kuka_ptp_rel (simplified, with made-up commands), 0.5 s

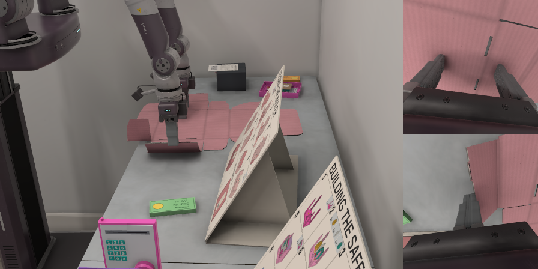R joints 8 53 28 80 -3 18 -4, 468 -251 70, 1 -2 -100, 1 100 -2, 0. L joints -11 65 25 75 0 15 11, 462 109 15, 1 0 -100, 0 100 0, 94. Torso joints 812. Base. Camera 647 -1506 666, -7 91 -42, 100 5 -5

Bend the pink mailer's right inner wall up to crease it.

R: PTP_REL {A1 -1.93, A2 5.00, A3 -5.26, A4 -8.22, A5 0.51, A6 8.48, A7 1.38}
R: GRIP(5.0)
L: PTP_REL {A1 -0.04, A2 -0.05, A3 0.03, A4 0.05, A5 -0.08, A6 -0.05, A7 0.11}
L: GRIP(94.0)
